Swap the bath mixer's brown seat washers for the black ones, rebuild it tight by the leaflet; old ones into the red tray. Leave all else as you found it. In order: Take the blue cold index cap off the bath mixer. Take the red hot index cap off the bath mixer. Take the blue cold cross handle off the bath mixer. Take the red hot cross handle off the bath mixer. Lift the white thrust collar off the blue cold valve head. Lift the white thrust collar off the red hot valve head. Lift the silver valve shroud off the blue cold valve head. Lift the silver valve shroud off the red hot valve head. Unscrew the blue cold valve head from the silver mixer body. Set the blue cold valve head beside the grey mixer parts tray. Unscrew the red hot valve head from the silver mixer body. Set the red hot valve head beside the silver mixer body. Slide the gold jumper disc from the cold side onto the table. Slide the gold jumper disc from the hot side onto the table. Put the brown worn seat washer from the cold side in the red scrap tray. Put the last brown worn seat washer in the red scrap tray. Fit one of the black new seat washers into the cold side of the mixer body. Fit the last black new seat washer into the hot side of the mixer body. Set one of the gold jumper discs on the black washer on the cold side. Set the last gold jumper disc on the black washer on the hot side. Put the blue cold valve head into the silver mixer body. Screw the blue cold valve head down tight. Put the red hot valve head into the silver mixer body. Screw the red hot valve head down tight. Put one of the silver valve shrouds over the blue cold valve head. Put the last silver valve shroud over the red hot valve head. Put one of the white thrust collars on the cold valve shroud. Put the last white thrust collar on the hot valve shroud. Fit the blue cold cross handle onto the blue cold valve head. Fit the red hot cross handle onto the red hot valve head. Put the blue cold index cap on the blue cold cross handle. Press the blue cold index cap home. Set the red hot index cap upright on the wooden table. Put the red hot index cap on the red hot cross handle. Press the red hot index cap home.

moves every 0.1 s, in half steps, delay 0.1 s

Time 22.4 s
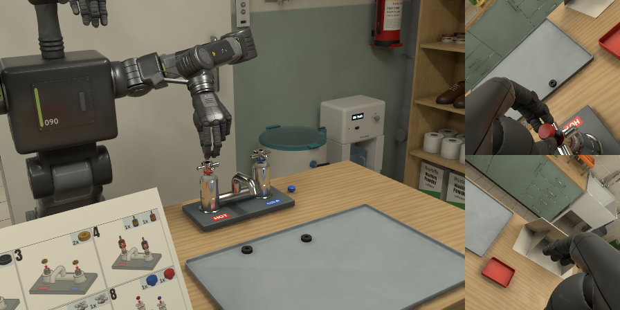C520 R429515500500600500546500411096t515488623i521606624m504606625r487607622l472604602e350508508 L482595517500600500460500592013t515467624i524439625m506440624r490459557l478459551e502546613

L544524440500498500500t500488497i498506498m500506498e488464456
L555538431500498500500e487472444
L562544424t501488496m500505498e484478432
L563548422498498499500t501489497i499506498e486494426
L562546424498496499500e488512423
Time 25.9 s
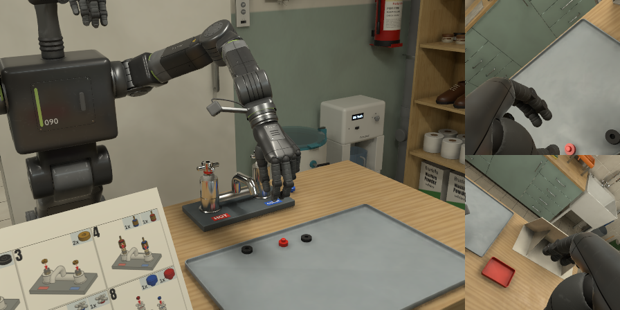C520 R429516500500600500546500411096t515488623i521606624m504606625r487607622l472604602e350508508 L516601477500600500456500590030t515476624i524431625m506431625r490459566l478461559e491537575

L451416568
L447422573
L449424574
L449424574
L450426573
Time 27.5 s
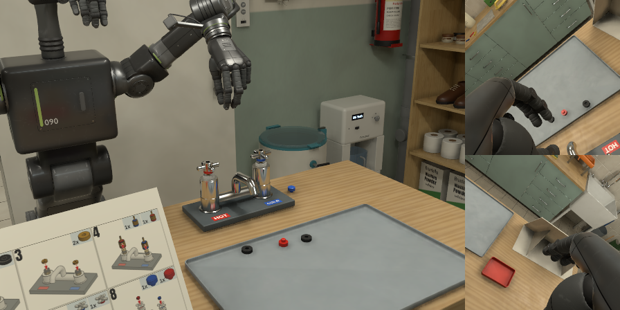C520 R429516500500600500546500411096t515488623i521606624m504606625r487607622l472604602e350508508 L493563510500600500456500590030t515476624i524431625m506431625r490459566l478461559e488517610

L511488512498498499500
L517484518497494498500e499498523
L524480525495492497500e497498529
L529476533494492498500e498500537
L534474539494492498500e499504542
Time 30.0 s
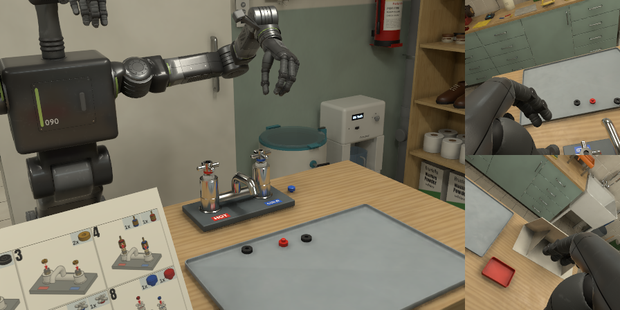C520 R429515500500600500546500411096t515488623i521606624m504606625r487607622l472604602e350508508 L522567546477592467435510575030t515476624i524431625m506431625r490459566l478461559e497564645

L459522435512514500500e524528420
L453512433512514496500e519518419
L450502434512514493500e515508419
L448494437512514489500e511494421
L447488442513512487500e507484423
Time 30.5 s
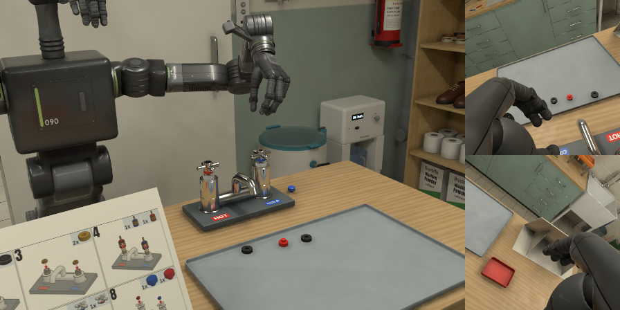C520 R429515500500600500546500411096t515488623i521606624m504606625r487607622l472604602e350508508 L512573529473594481444501583030t515476624i524431625m506431625r490459566l478461559e503571624

L449480447513512484500e503478426
L452476452511510483500e500474431
L455474459509508482500e497472438
L460474466507506483500e495470449
L464474474507506483500e494472458
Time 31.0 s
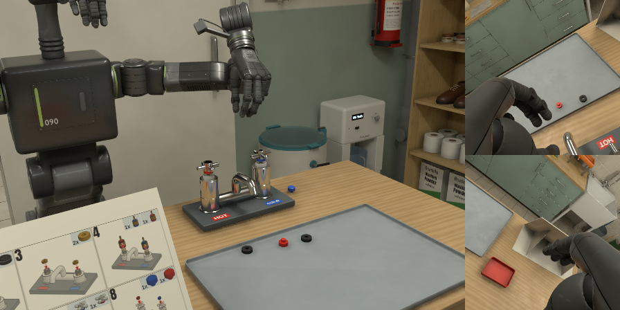C520 R429516499500600500546500411096t515488623i521606624m504606625r487607622l472604602e350508508 L501569516485599494453498588030t515476624i524431625m506431625r490459566l478461559e504566605

L468474479505504484500e493468464
L473476482506502487500e493472471
L478480486505502489500
L482486491503502492500
L489490495502502494500
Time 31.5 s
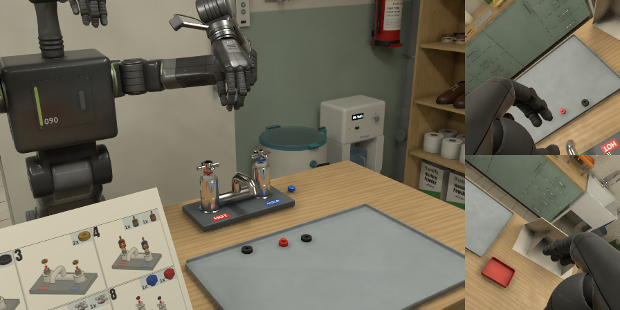C520 R429515500500600500546500411096t515488623i521606624m504606625r487607622l472604602e350507508 L495564510497600500455499590030t515476624i524431625m506431625r490459566l478461559e503558595

hold
L496496499
hold
hold
hold
L500504507498504499500
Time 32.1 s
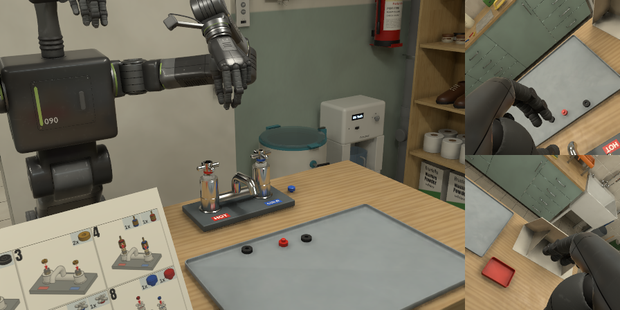C520 R429516500500600500546500411096t515488623i521606624m504606625r487607622l472604602e350507508 L494563510500600500456499590030t515476624i524431625m506431625r490459566l478461559e502557594

L506512513498508499500
L515524524500516500500
L521534530500524500500
L526542536500530500500
L529546540500532500500
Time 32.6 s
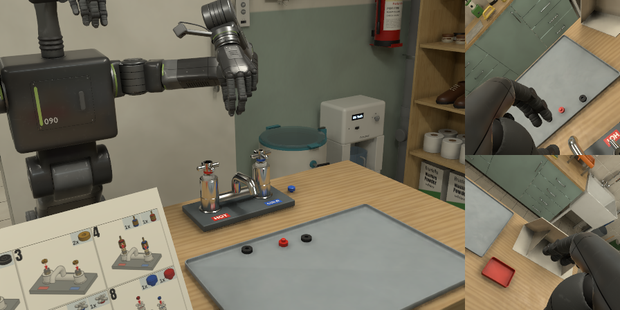C520 R429516500500600500546500411096t515488623i521606624m504606625r487607622l472604602e350507508 L497569515500600500469500595030t515476624i524431625m506431625r490459566l478461559e504561601

L529546540500532500500
L529548540500532500500
L529548540500532500500
L530548541500534500500
L530548541499534502500
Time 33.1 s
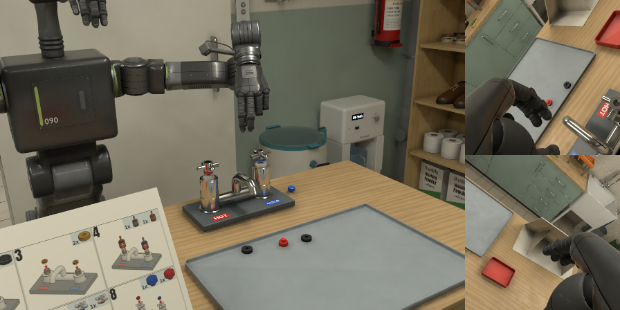C520 R429515500500600500546500411096t515488623i521606624m504606625r487607622l472604602e350507508 L505582525500600500498500600030t515476624i524431625m506431625r490459566l478461559e504567617

L529548540499532502500
L525546538500530500500
L523540534498528499500
L517528525498522499500
L511516517500514500500
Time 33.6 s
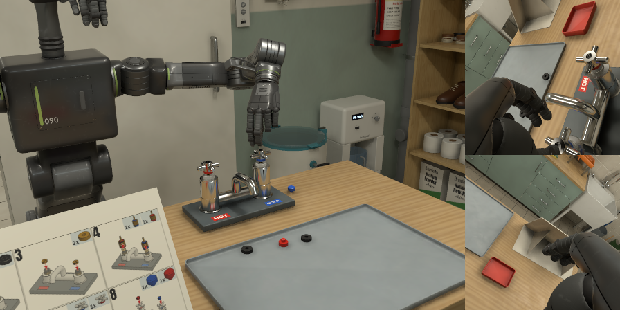C520 R429516500500600500546500411096t515488623i521606624m504606625r487607622l472604602e350507508 L513594535500600499525501597030t515476624i524431625m506431625r490459566l478461559e503570628

L504508508
hold
L497498501
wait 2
Lt500501500i500498501
Lt500508501i499489502m500508496
Lt500521502i496476502m499519479
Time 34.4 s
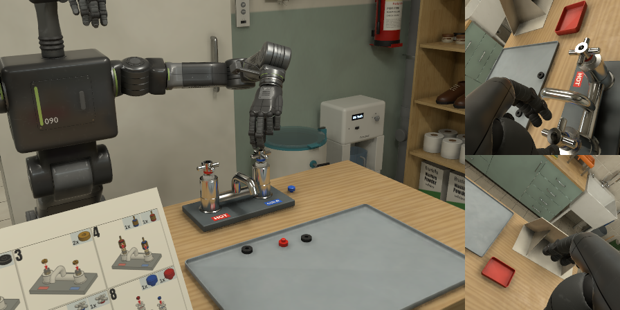C520 R429515500500600500546500411096t515488623i521606624m504606625r487607622l472604602e350507508 L514596536500600499529501596030t515476624i524430626m506431625r490459566l478461559e502570629

Lt500530500i494471499m500524461
Lt500527497i494477496m501515460
Li495488496m501505477
Lm500502491
Lm500500495
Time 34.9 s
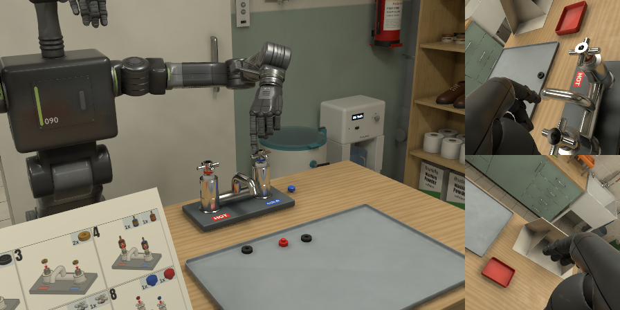C520 R429515500500600500546500411096t515488623i521606624m504606625r487607622l472604602e350507508 L514596536500600499529501596069t515510624i516396624m506457579r490459566l478461559e502570629

Lt501501500
Lt501499501i500506502
L497500501t500493502i500514502
L497502501t500489501i500517501
L497506501501498498500t500486501i500512500
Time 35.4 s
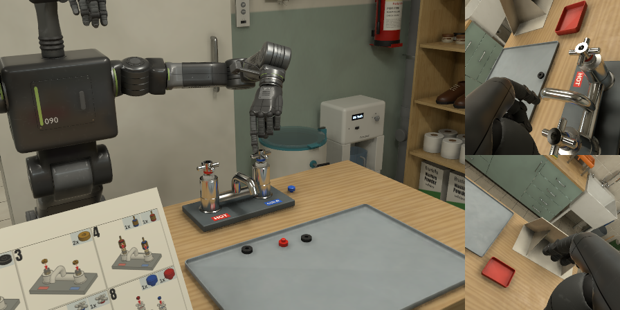C520 R429515500500600500546500411096t515488623i521606624m504606625r487607622l472604602e350507508 L514596536500600499529501596065t515510624i515402625m506457574r490459566l478461559e502570629

L497508501t500489500i500510500
L497512501t500490500i500512500
L496516499500498500500t500489500i500512500
L497518498t500490500i500505500
L497518501t500491500i500504500
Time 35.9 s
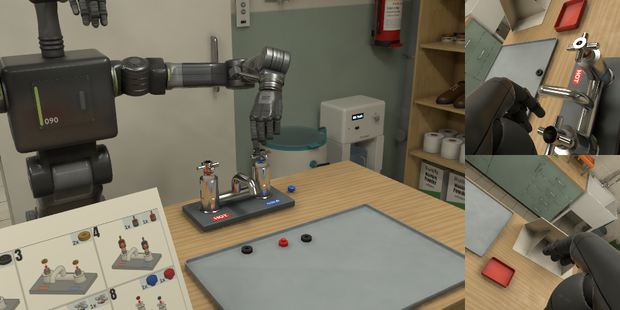C520 R429515500500600500546500411096t515488623i521606624m504606625r487607622l472604602e350507508 L514599536500600500527500596036t515491625i515423625m506457574r490459566l478461559e502570630

L499516502500498500500t500496500i500501500
L497514501t500495499i501510498m500500499
L497510501t500500499i500501500m500499500
L497506501t500495500i500501500
Li499502501m500500501
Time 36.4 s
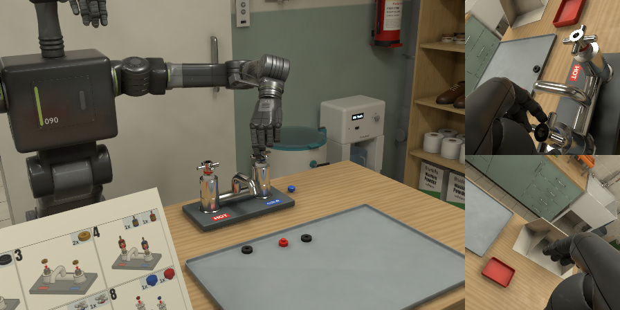C520 R429515500500600500546500411096t515488623i521606624m504606625r487607622l472604602e350507508 L514604536500600500526500596024t515482624i516429625m506456574r490459566l478461559e502571631

hold
L497496501501498498500t500495500i500505500
Lt500495500i500506500
Lt500495500i500506500
Lt499495500i500506500
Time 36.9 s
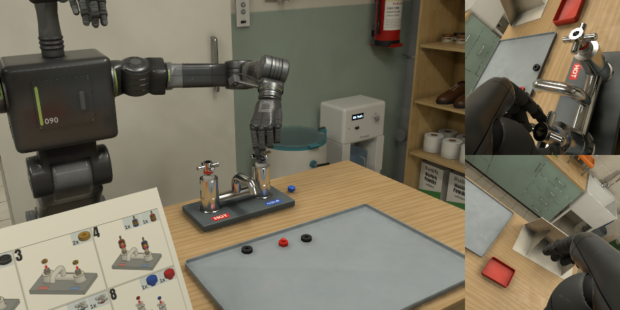C520 R429515500500600500546500411096t515488623i521606624m504606625r487607622l472604602e350507508 L514604536501600500525499597013t515474625i515435626m506457574r490459566l478461559e502571631

Lt500495500i500501500
Lt501491498i502511497m500500499
Lt503477492i505525490m500500497r500500498l501500498
Lt504464484i507537481r500500497
Lt504466484m500500497r500500497l501500497
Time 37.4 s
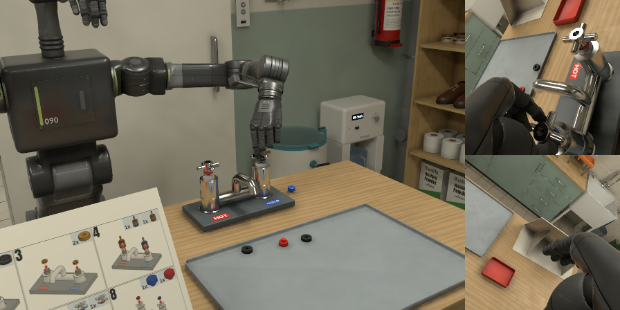C520 R429515500500600500546500411096t515488623i521606624m504606625r487607622l472604602e350507508 L514604536501600500525499597008t515470624i518438626m506457573r490459565l479461559e502571631

Lt503464482i503538478m500500497r500500497
L497492501t505464482m500500497r500500497l500500498
L500488500i507537479m500500497r500500497l500500498
L500484500m500500497r500500497l500499498
L498480499
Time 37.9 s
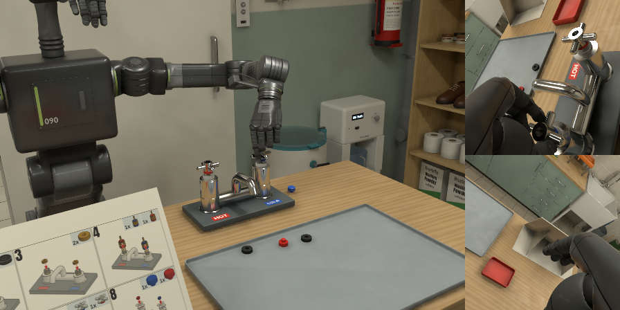C520 R429516500500600500546500411096t515488623i521606624m504606625r487607622l472604602e350507508 L514604536501600501526499597007t514469624i516439625m506456568r490460560l479460555e502571631

L498478499m500500497r500499497l500499498
L497484501500500500500
L499482502t505469486i506532484m500500497l500499498
L497478501t504476491i504525489m500499497r500499498l500499498
L497482501t504484495i503518493
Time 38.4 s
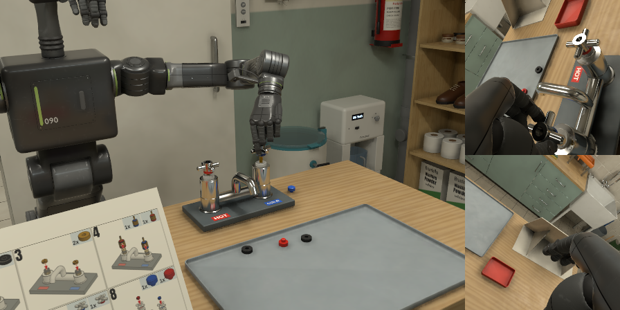C520 R429515500500600500546500411096t515488623i521606624m504606625r487607622l472604602e350507508 L514601536500600500526500597007t515469624i516439625m506456564r490459557l478459552e502571630

L497488501t503483494i501520492m500499499r499499499
Lt505478492i501524490r499499500
Lt504473489i504527488
L497498501t504469487i506530485m500500501
L498494499t504464483i507534481
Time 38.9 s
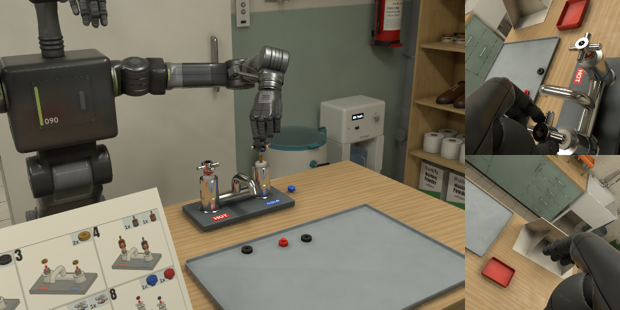C520 R429516500500600500546500411096t515488623i521606624m504606625r487607622l472604602e350507508 L514598536500600500526499597008t517470624i516439625m506455562r490457556l478458551e502570629

L501486498500496500500t505463482i507536479
L508484498500490500500t504463482i507536480
L518496498500480500500
L527512496500472500500
L533524493498466499500
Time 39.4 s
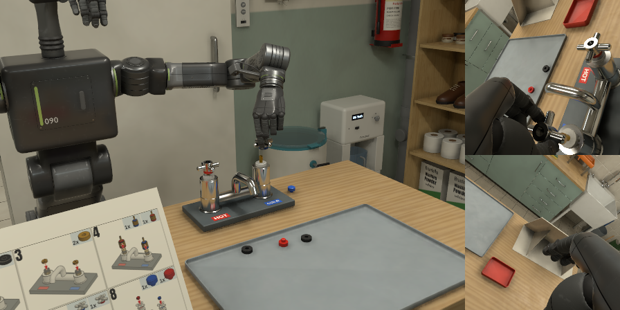C520 R429515500500600500546500411096t515488623i521606624m504606625r487607622l472604602e350507508 L516597535500600500518499598007t517470624i516440625m506455563r490457556l478458551e502570629

L536528493498464499500
L538530494500462500500
L538530494500462500500
L538530494501462498500e501500498
L538528494499464497500e501500498
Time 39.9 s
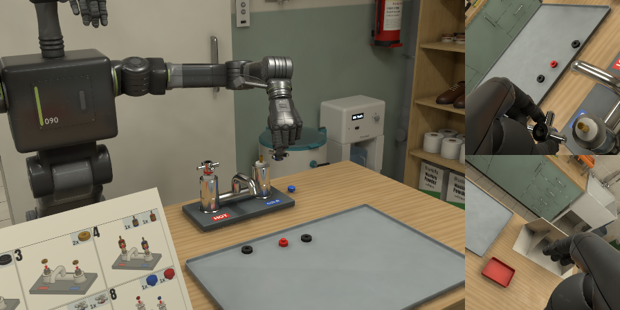C520 R429515500500600500546500411096t515488623i521606624m504606625r487607622l472604602e350507508 L526605534499600500486500599007t517470624i516440625m506455563r490457556l478458551e502571630

L539528492498462499500e502502494
L539528492498462499500
L536530493501462498500
L536530493501464498500
L536530493500464500500
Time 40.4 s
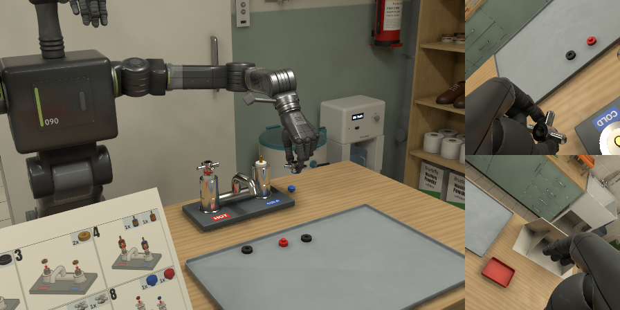C520 R429515500500600500546500411096t515488623i521606624m504606625r487607622l472604602e350508508 L537613532500600500454500589007t517470624i516440625m506455563r490457556l478458551e503572628

L538532494498462499500
L535542494498464499500
L529550495501470498500
L517558497501480498500
L508556498501488498500
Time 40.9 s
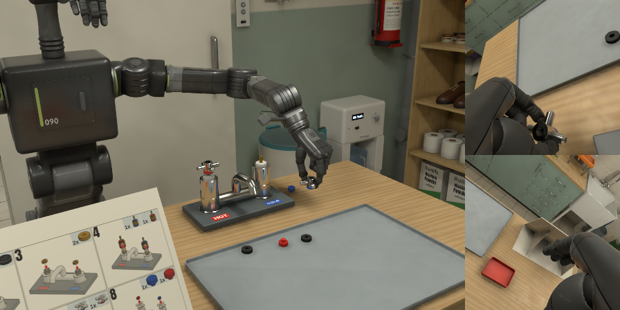C520 R429516500500600500546500411096t515488623i521606624m504606625r487607622l472604602e350508508 L546624530499600500429500570007t517470624i516440625m506455563r490457556l478458551e503576622

L503538499
L500520500t502477491i504523490
L497506501498500499500t500496499i500504499
L496500502t500501500i499499500
Lt501501500i499499500
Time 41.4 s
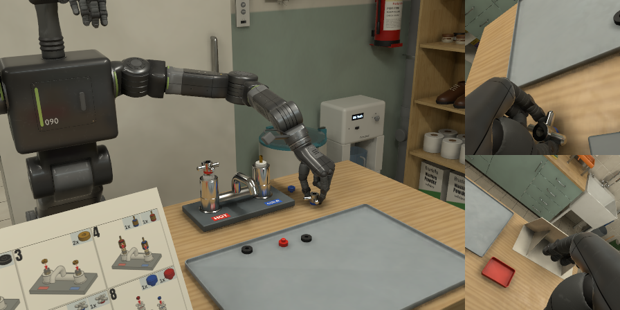C520 R429515500500600500546500411096t515488623i521606624m504606625r487607622l472604602e350508508 L548634530500600500425500566009t516471624i517439625m506455563r490457556l478458551e503579620

L497498501t501501500i500499500
Lt500502500i500499500
Lt500506500i500493500m500501503r500501502l500501502
Lt499508500i500490499m500502504r500501503l500501503
Lt499505500i500493499m500501507r500502507l501502506
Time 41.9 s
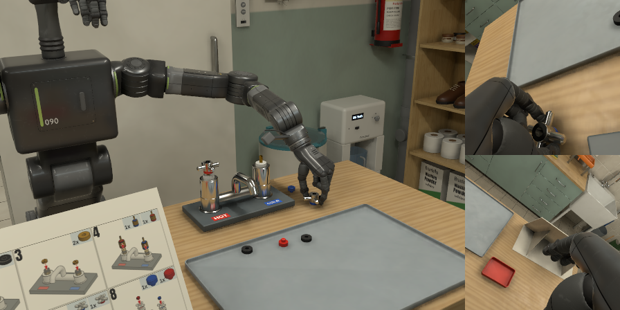C520 R429516500500600500546500411096t515488623i521606624m504606625r487607622l472604602e350508508 L548634530500600500425500566019t516478624i516431625m506456565r490458557l478459552e503579620

L497496501500498500500t499501500i499497500m500500506r500500505l500501504
Lm500500506r500500503l500500502
Lm500500504r500500502l500500502
L497494501r500500502
L497482501r500500502
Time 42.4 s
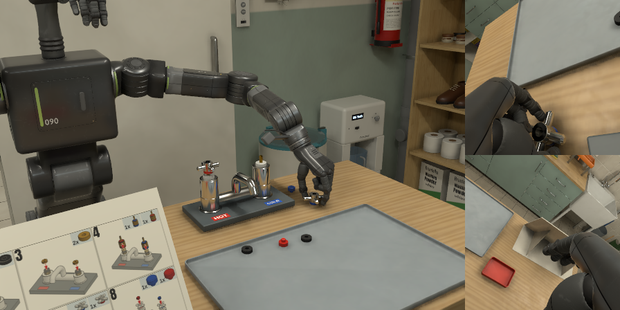C520 R429516500500600500546500411096t515488623i521606624m504606625r487607622l472604602e350508508 L548634530500600500425500566022t515479624i515427625m506457573r490459563l478460557e503579620

L499466502r500500502l501500501
L497438501l501500501
L493418500500502500500r500501501
L479410498500508500500l500501501
L466420497500516500500
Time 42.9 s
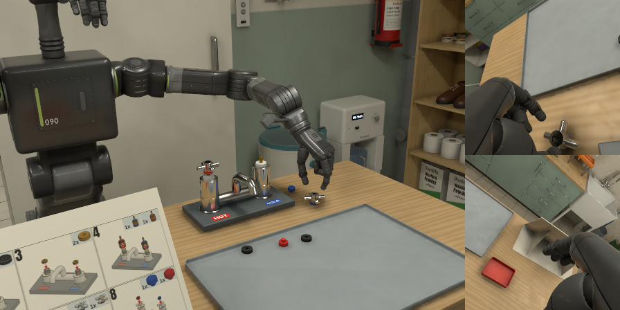C520 R429515500500600500546500411096t515488623i521606624m504606625r487607622l472604602e350508508 L547620529500600499425500567022t515479624i515427625m506457574r490460566l479460559e503577621

L447440494500524500500
L434458491500532500500e501484510
L426472489500536500500e501484510
L424476488500538500500
L421480489502538501500
